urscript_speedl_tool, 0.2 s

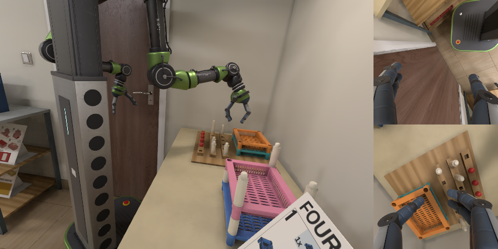R 270 226 847, -1 100 -1, -88 0 47, 44, tips 0 -31 145, 12 30 147, -12 30 147. L -384 273 1104, 21 96 20, -68 29 -67, 126, tips 0 75 145, 12 -74 147, -12 -74 147. Base. Camera 437, 2 31 95, 100 -8 0

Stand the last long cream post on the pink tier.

speedl(in_tool([-0.180, 0.143, 0.034, 0.02, 0.00, -0.24]), a=5) # right
rq_move(166) # right
set_thumb([0.000, 0.000, 0.000]) # right
set_index([0.000, 0.000, 0.000]) # right
set_middle([0.000, 0.000, 0.000]) # right
speedl(in_tool([0.000, 0.000, 0.000, 0.00, 0.00, 0.00]), a=5) # left
rq_move(0) # left
set_thumb([0.000, 0.000, 0.000]) # left
set_index([0.000, 0.000, 0.000]) # left
set_middle([0.000, 0.000, 0.000]) # left
set_base([0.000, 0.000, 0.00])
